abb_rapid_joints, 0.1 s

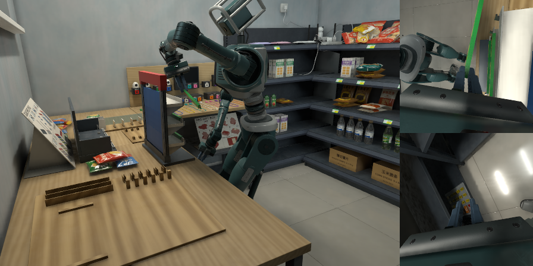R joints 1 47 -73 88 -27 -48 1, 260 -303 557, 52 -15 -84, -85 -15 -50, 17. L joints 121 35 -106 115 128 -101 -3, 313 158 1094, -32 24 -92, 93 25 -26, 9. Torso joints 411. Base. Camera 230 1482 1274, 1 -96 -28, -100 0 -4
T_ROB_R: MoveAbsJ [1.2,47.0,-73.4,87.6,-26.8,-48.1,1.1], vmax, fine, tool0;
T_ROB_R: g_MoveTo 17.4;
T_ROB_L: MoveAbsJ [120.9,35.1,-106.2,114.6,127.9,-100.7,-2.6], vmax, fine, tool0;
T_ROB_L: g_MoveTo 8.9;
Set_torso [411.3];
Set_base [0.0,0.0,0.0];

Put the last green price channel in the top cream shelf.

T_ROB_R: MoveAbsJ [1.2,47.2,-73.4,87.8,-26.7,-48.1,1.1], vmax, fine, tool0;
T_ROB_L: MoveAbsJ [120.7,21.2,-108.0,100.7,128.8,-102.5,3.4], vmax, fine, tool0;
T_ROB_L: g_MoveTo 0.0;
